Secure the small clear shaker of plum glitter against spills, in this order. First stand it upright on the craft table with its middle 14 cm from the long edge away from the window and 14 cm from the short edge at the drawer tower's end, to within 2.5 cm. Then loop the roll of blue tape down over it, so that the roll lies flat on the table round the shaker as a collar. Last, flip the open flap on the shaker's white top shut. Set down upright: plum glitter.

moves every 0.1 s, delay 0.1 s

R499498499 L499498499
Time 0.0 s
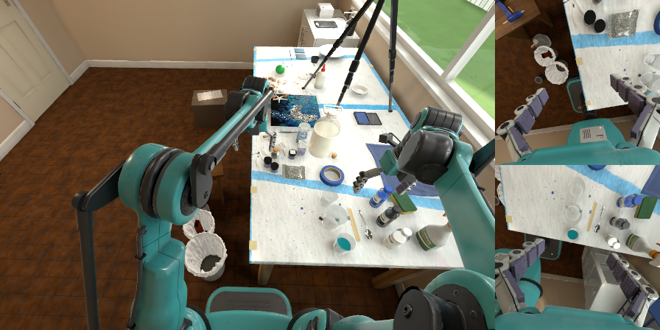C552 R595639335500600500600500497116e544550245 L505654390500600500600500497116e470565293

R499500499 L499501499
R499506499e501508502 L499507499e501510502
R499515499e501517502 L499516499e500518502
R499525499e501524502 L499524499e501526502
R499530499e502527503 L499529499e501529503
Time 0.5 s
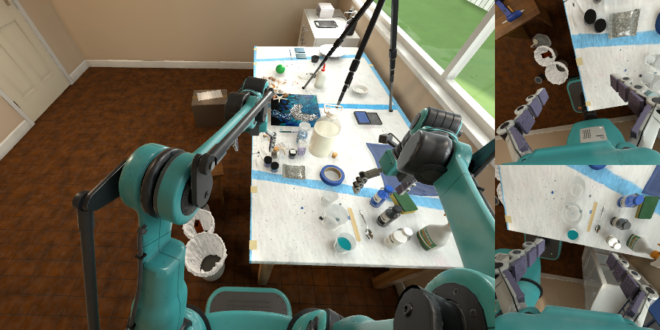C552 R595640335500600500600500497116e544550245 L505654391500600500600500497116e470565293

R499530499e502528503 L499530499e501529503
R499528499e501527502 L499528499e501529502
R499526499e501527502 L499526499e500528502
R499525499e501527501 L499525499e500528502
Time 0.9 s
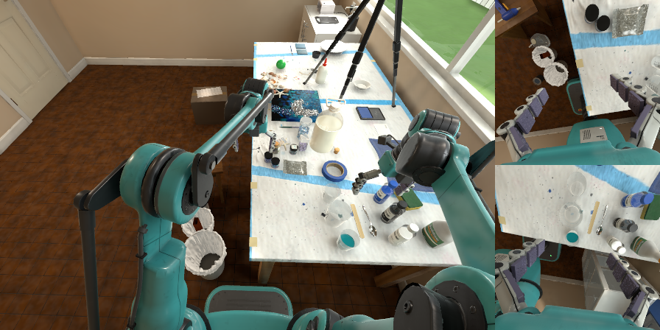C552 R595641335500600500600500497116e544550245 L505655390500600500600500497116e470565293

R499524499e501527501 L499525499e500528502
R499524499e500527501 L499524499e500528501
R499520499e500527500 L499520499e500527500
R499513499e499522499 L499513499e500522500
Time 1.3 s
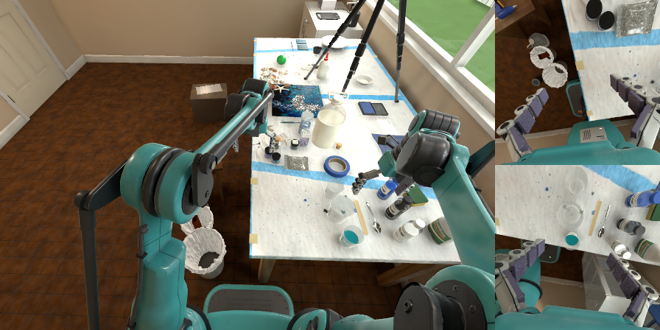C552 R595641335500600500600500497116e544550246 L505655391500600500600500497116e470565293

hold
hold
hold
hold
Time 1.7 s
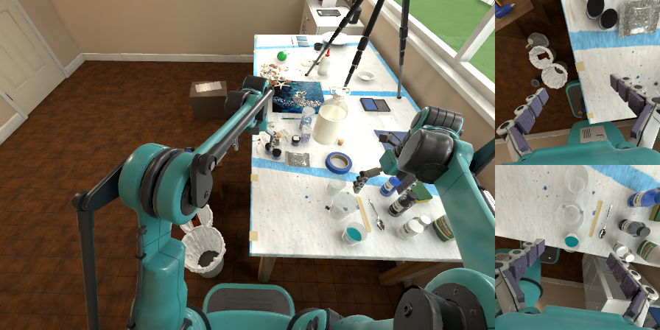C552 R595639335500600500600500497116e544550245 L505653391500600500600500497116e470565293

R500501505501497501500 L506500502503500500497
R502502512502492501500 L513500505505499500490
R505505523504487503500 L525500509509498500500
R508508531506482504500 L534501513513498500492
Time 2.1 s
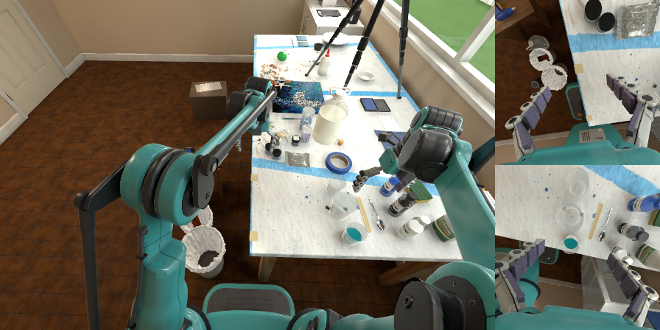C552 R596640337499600501600501502116e545550246 L508654392500600503600500497106e471565293

R509510537507479504500 L542501516516497501500
R510510540507477504500 L547502517518497501493
R509510541507477505500 L550501518519497501500
R509510542507477505500 L551501519520497500492
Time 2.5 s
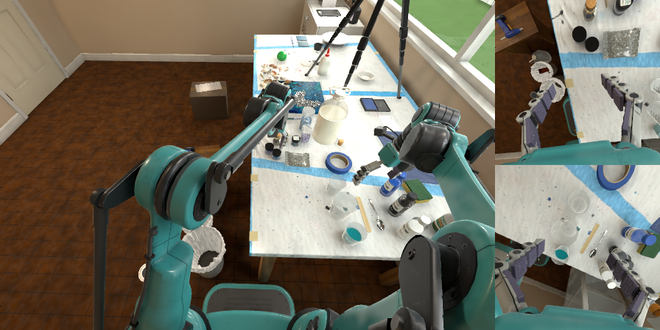C552 R599643350493600507597505526116e550551255 L521655397498598520600502501091e475566292

R509511542508477505500 L551501519520497500500
R509511542508477505500 L551501519520497500492
R509513541508476505500 L551501519519497500500
R510515541508476505500 L552501519519497500493
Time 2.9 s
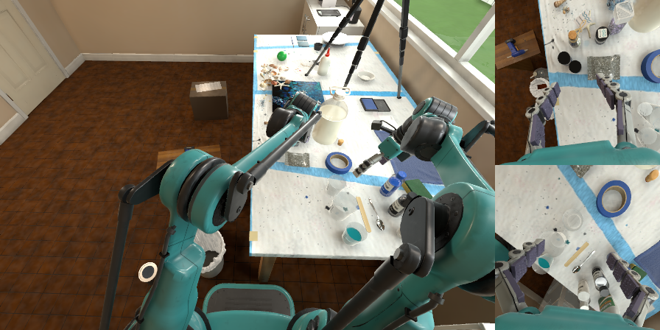C552 R602648364484598512586508551116e557555268 L538656404496591541600502505075e483568292

R510518542508477505500 L552501519519497501500
R510522542508477505500 L551501519520497501492
R509526542508477505500 L551502520520498501500
R509531542508477504500 L549503521519498500495
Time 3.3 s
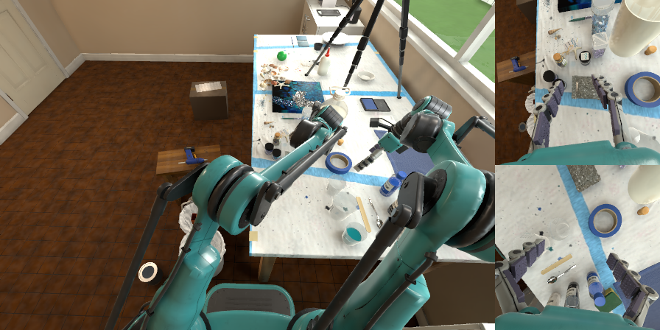C552 R605654377475596514569507572116e566562280 L555657410493580559600502509059e492575294

R510538543507477504500 L544507526518498500500
R510545543507477505500 L537512532516498500500
R509550541507478505500 L525517535511498500500
R508550537507480504500 L513519534507499500500
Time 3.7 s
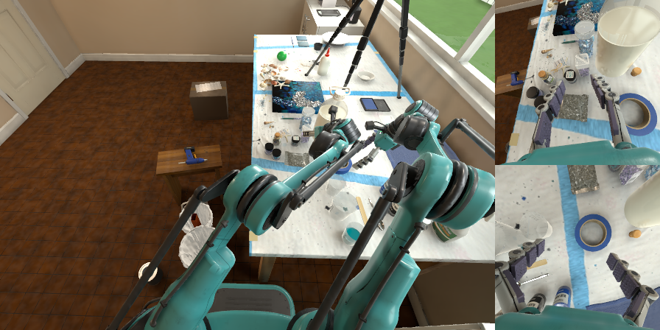C552 R609667392466593514547504588116e575574295 L569660419491568573599500512054e503586298

R506542529506485503500 L504517528
R504530521504489502500 L499512520
R502517512 L497506511
L498502504501500500500
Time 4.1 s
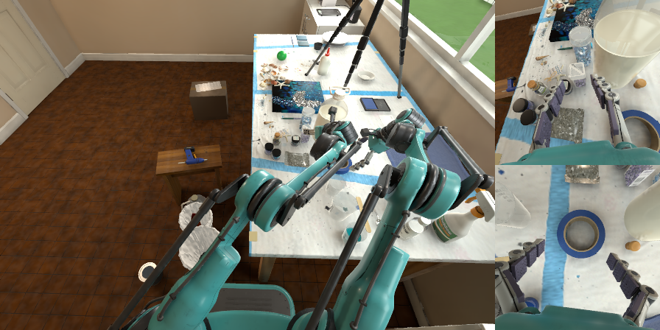C552 R611681401460591512530501595116e582591306 L571666428490565576599500513054e507597303

R500501501501499500500
hold
hold
hold
hold
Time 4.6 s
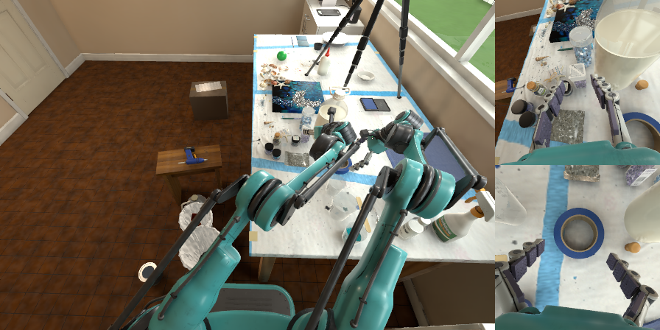C552 R611683402460591512529500596116e583594308 L571666429490564576599500513054e507599304

L499497499
R499496499 L499496498
hold
R498496498
L499497499
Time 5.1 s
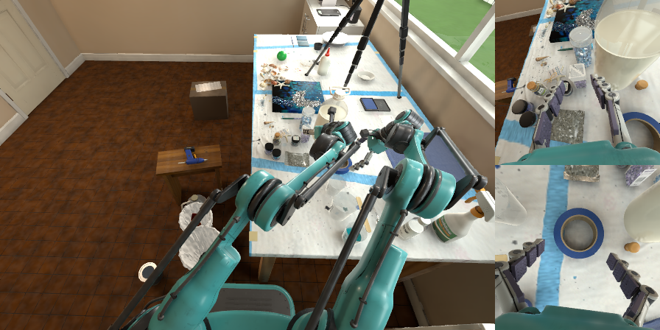C552 R611682402460591512529500596116e583594308 L571666429490564576599500513054e507598304

hold
hold
hold
R496505501 L498503505500501500500
R492513502 L497509512500502500500
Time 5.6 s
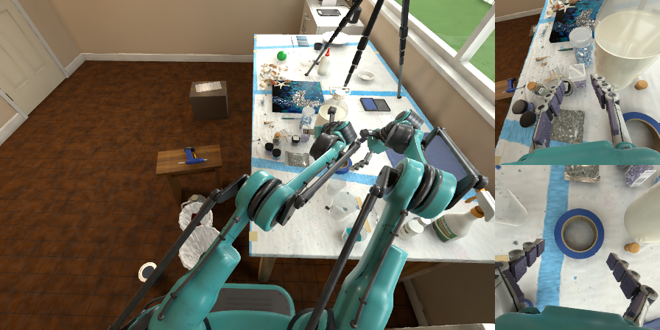C552 R611682402460591512529500596116e583593308 L571666429490564576599500513054e507598304

R486523504 L495516521500503500500
R482528505 L495520527500503500500
R478524505 L495520527
R478517505 L496518523
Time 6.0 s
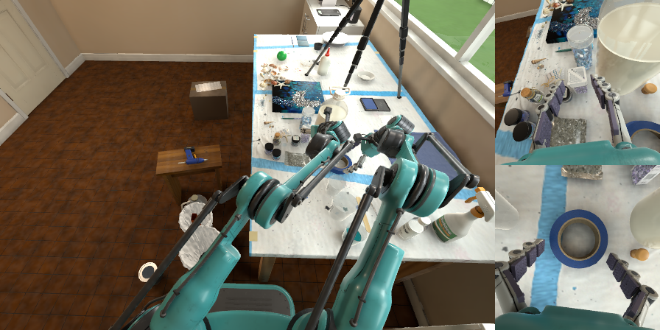C552 R607690404460591513529500596116e582595310 L570671436492564576600500510054e507604308

R482508504 L497513516
R488503502 L497507509
R493499501 L498502504
R496498500
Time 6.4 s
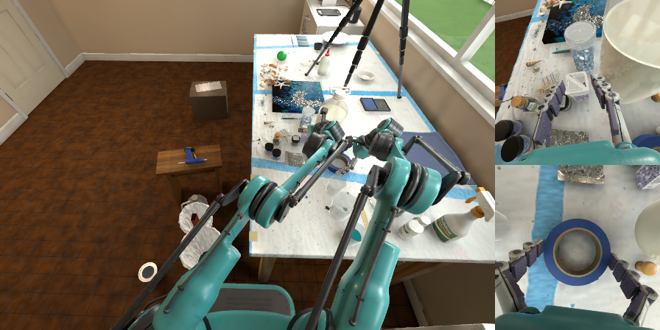C552 R602694405460591512529500596116e580596311 L570676441493564576600500509054e507613311

hold
R499498499500500500487 L499498499500500499483
R499498499
hold
